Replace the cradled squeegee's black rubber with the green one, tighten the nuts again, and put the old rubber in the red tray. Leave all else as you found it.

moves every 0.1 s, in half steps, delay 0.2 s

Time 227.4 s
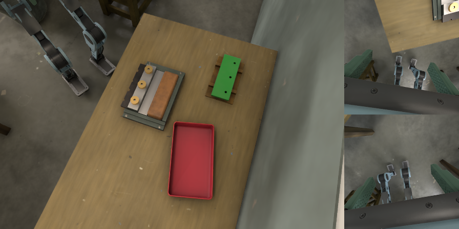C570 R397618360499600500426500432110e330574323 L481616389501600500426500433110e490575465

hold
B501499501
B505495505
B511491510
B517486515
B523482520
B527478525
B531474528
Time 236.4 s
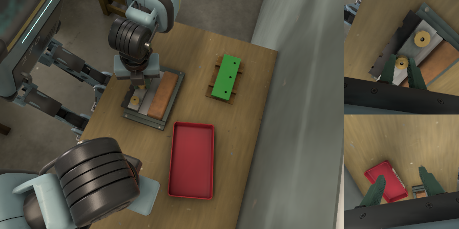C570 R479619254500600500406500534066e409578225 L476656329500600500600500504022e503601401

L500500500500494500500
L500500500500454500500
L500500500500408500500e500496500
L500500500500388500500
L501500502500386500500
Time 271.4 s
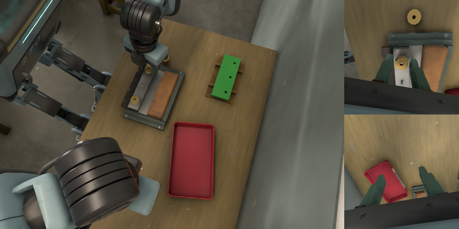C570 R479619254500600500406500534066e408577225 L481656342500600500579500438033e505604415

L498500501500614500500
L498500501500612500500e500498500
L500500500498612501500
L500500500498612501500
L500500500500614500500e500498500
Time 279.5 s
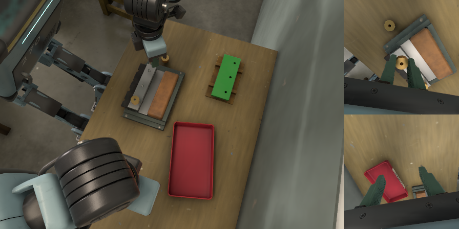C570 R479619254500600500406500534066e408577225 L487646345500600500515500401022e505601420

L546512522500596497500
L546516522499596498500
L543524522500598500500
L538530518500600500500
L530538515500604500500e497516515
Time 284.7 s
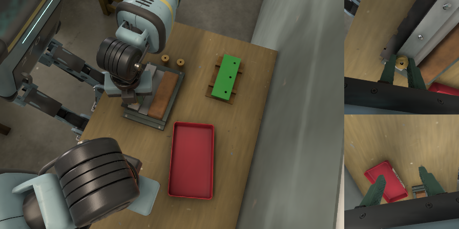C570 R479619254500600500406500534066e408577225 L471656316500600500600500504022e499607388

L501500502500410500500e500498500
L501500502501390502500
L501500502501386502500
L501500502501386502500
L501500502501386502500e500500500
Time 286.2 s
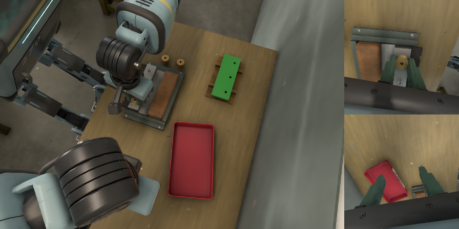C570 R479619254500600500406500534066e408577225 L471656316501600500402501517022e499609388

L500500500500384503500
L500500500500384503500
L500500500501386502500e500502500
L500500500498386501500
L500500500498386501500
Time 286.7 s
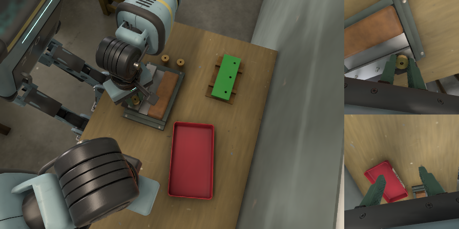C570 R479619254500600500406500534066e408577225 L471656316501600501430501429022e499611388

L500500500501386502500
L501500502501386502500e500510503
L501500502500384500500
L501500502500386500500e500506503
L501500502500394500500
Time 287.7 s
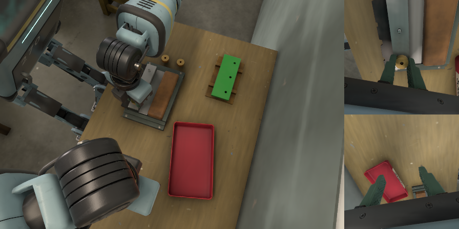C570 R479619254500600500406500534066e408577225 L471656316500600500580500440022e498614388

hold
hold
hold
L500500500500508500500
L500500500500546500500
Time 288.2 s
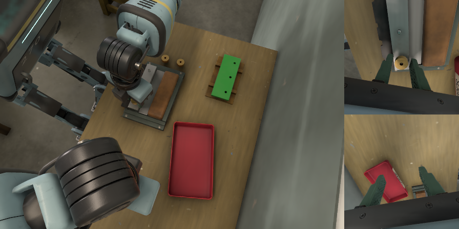C570 R479619254500600500406500534066e408577225 L472656316500600500580500439033e498614388

L498500501500590500500
L498500501498610501500e503486500
L500500500498612501500
L500500500500612500500
L500500500500612500500
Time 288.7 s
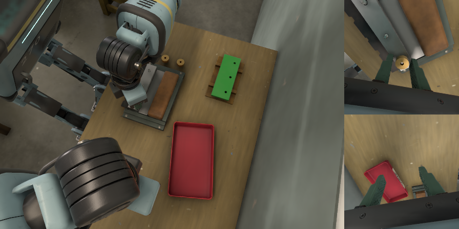C570 R479619254500600500406500534066e408577225 L471656316500600500525500403033e499612388

L500500500498612501500
L500500500498612501500e502488503
L500500500499612498500
L500500500499614498500
L500500500500614500500
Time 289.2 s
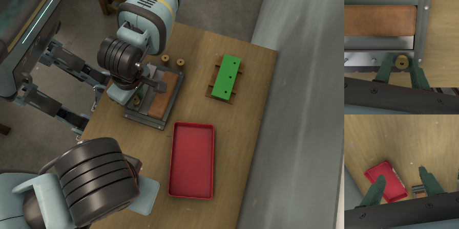C570 R479619254500600500406500534066e408577225 L471656316500600500429500430033e499610388

L503500500500612500500
L503500500498612501500e501490502
L500500500498612501500
L500500500500612500500
L500500500499612498500
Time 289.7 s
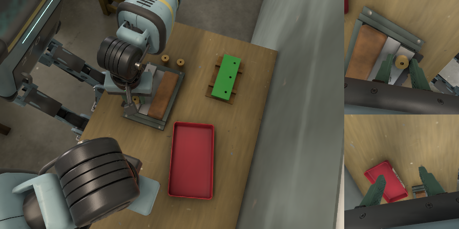C570 R479619254500600500406500534066e408577225 L472656316500600500404500528033e499609389

L502500499499612498500
L500500500500614500500e501492502
L500500500500612500500
L502500499498612501500
L502500499498612501500
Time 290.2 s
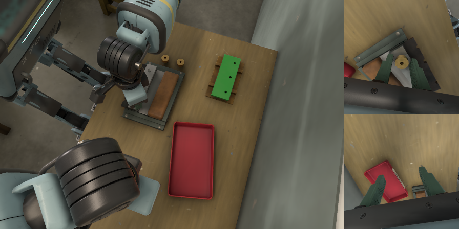C570 R479619254500600500406500534066e408577225 L472656316500600500478500597033e499608388

L500500500500612500500e501492502
L499500498499612498500
L499500498497612500500
L499500498498612501500
L500500500500604500500e500492500
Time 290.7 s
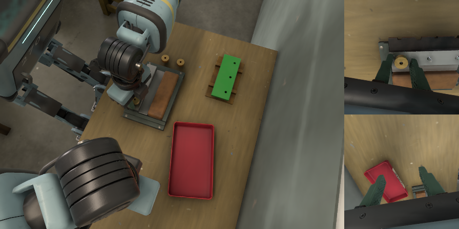C570 R479619254500600500406500534066e408577225 L472656316500600500574500568033e499607388

L500500500500566500500
L500498500500524500500
L500500500
hold
L500500500500500500467
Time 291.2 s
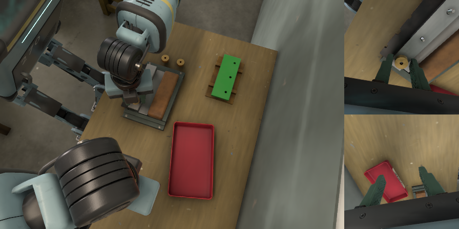C570 R479619254500600500406500534066e408577225 L472656316500600500599500513033e499606388

hold
hold
hold
L500500500500492500500
L501500502500452500500
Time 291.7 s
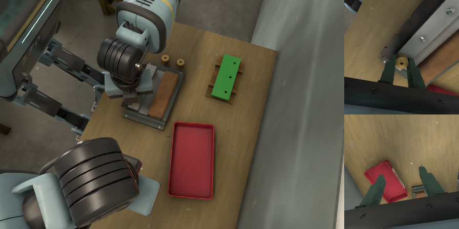C570 R479619254500600500406500534066e408577225 L471656316500600500599500513022e499606388

L501500502500410500500
L501500502502392499500
L501500502502390499500e501496502
L501500502502388499500
L501500502503386500500
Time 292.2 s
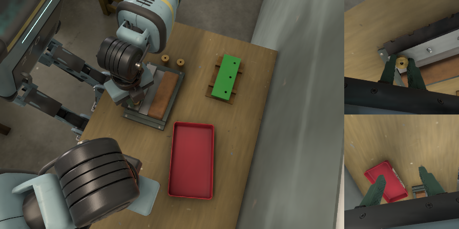C570 R479619254500600500406500534066e408577225 L472656316500600500563500578022e499607389

L501500502503388500500
L501500502503388500500
L500500503503388500500e500500500
L498500501503388500500
L498500501502388503500
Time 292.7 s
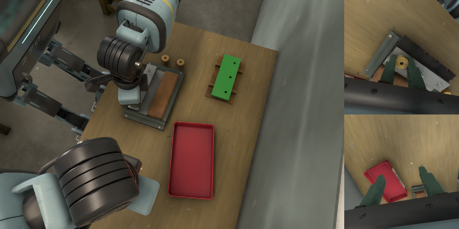C570 R479619254500600500406500534066e408577225 L472656316500600499473501596022e499608389

L498500501502386503500e500500500
L500500500501386502500
L500502500501388502500
L498502501501388502500
L500500500501386502500
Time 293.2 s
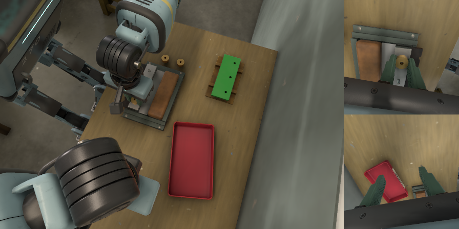C570 R479619254500600500406500534066e408577225 L472656316501600500401501513022e499609388

L500500500501388504500e500504500
L500500500500388503500
L500502500500388503500
L500502500500388503500
L500502500498386501500e500506503
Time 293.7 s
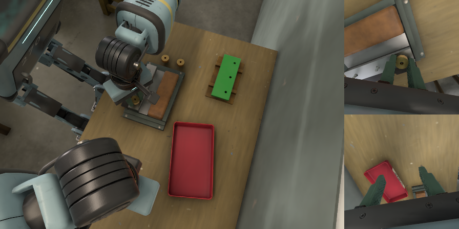C570 R479619254500600500406500534066e408577225 L471655316501600501439501420022e499611388

L500500500498386501500
L500500500500388503500
L501500502498388501500
L501500502500388500500e501508504
L501502502500394500500
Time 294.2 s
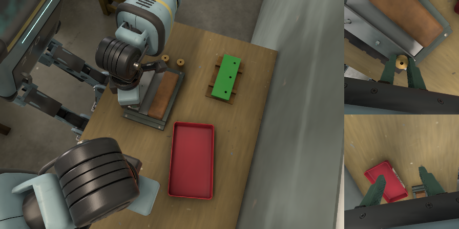C570 R479619254500600500406500534066e408577225 L471655316500600500530500405022e498613388

L501500502500434500500
L501500502
hold
hold
L501500502500500500511
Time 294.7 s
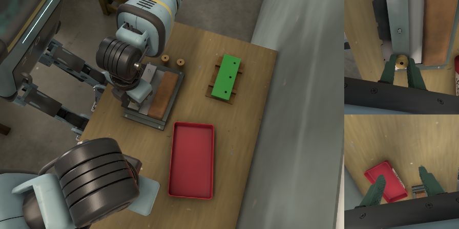C570 R479619254500600500406500534066e408577225 L471655316500600500580500439022e498614387

hold
hold
hold
L499500498498526501500
L500500500498570501500e502490503
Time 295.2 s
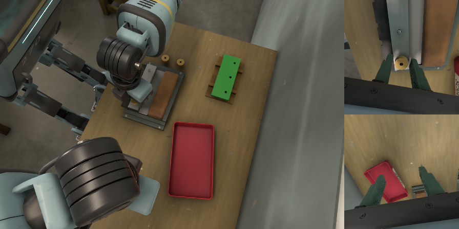C570 R479619254500600500406500534066e408577225 L472655316500600500580500440033e498614388

L498500501500602500500
L500500500499612498500
L500500500498614501500
L500500500500612500500e502490503
L500500500500612500500
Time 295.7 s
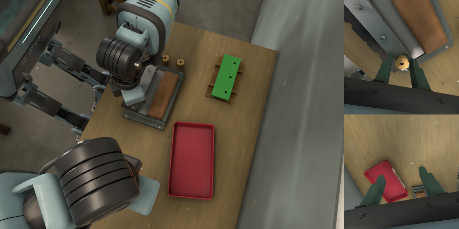C570 R479619254500600500406500534066e408577225 L471656316500600500505500400033e499613388

L498500501500612500500
L500500500498614501500
L501500502498614501500e502490503
L501500502499612498500
L500500500499612498500
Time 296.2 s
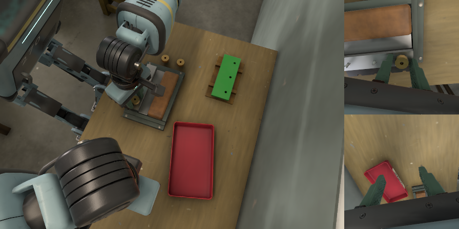C570 R479619254500600500406500534066e408577225 L471656316499600500415499447033e499610388

L502500499500612500500
L502500499500612500500e501490502
L500500500500612500500
L500500500500614500500
L500500500498612501500
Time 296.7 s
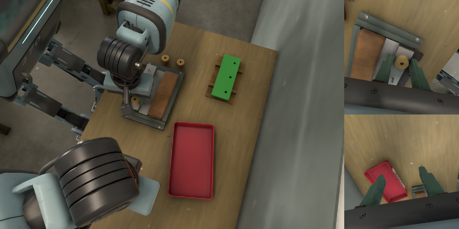C570 R479619254500600500406500534066e408577225 L472656316500600500407500538033e499609388

L500500500498612501500
L502500499499614498500e501490502
L502500499499612498500
L500500500500612500500
L500500500500612500500
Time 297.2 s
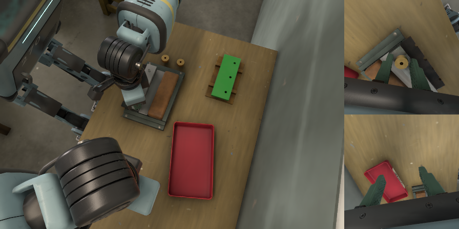C570 R479619254500600500406500534066e408577225 L472656316500600500488500599033e499607388

L500500500498612501500
L499500498498612501500e501492502
L499500498498612501500
L500498500499612498500
L500500500499588498500
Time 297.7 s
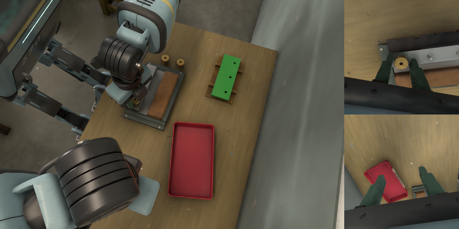C570 R479619254500600500406500534066e408577225 L472656316500600500586500551033e499607388

L500500500500542500500
hold
hold
L500500500500500500467
hold
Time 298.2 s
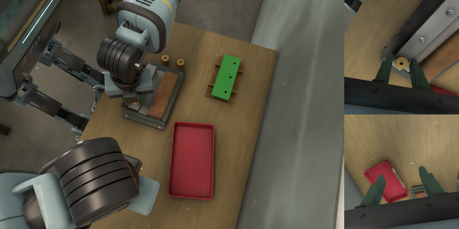C570 R479619254500600500406500534066e408577225 L472656316500600500599500513033e499607388

hold
hold
L502500499500492500500
L502500499500452500500
L503500500500410500500e500496500
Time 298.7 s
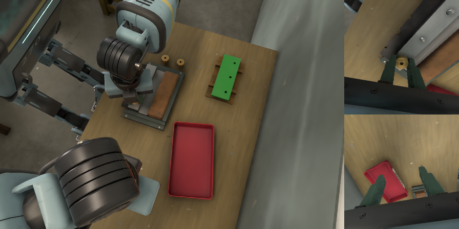C570 R479619254500600500406500534066e408577225 L471656316500600500599500514022e499607388

L503500500500392500500
L503500500502388499500
L501500502503386500500
L501500502503388500500e500500500
L501500502503388500500
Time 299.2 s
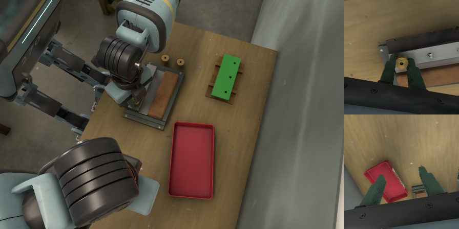C570 R479619254500600500406500534066e408577225 L472655316500600500554500584022e499608389

L501500502503388500500
L501500502503386500500
L501500502503386500500e500500500
L501500502503388500500
L501500502501388502500
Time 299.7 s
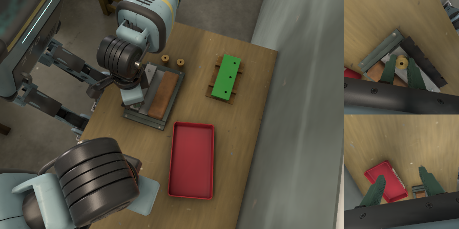C570 R479619254500600500406500534066e408577225 L472655316500600499453501588022e499608389

L500500503501388502500e500502500
L500500503501388502500
L498500501501388502500
L498502501501388502500
L498502501500388503500e501504504
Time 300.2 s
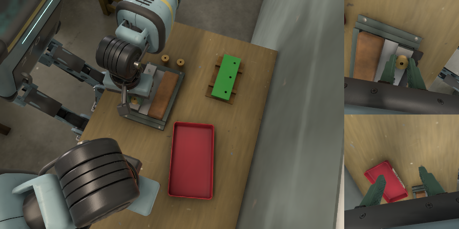C570 R479619254500600500406500534066e408577225 L472655316501600500400501502022e499609388

L498500501500386503500
L500500500500386503500
L500502500500388503500
L500502500500388503500e500504500
L500502500500386503500
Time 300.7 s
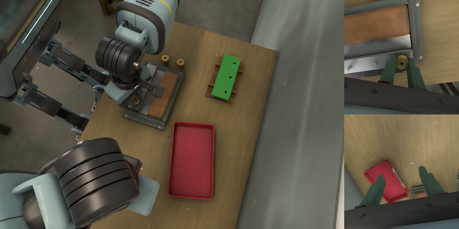C570 R479619254500600500406500534066e408577225 L471655316501600500449501414022e499611388

L500500500498388501500
L500500500500388500500
L500500500500388500500e500508503
L500500500500396500500
L500496500500436500500
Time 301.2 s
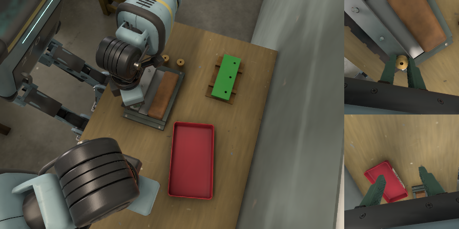C570 R479619254500600500406500534066e408577225 L471655316500600500550500413022e499613388

L500494500500476500500
hold
L500498500
hold
hold
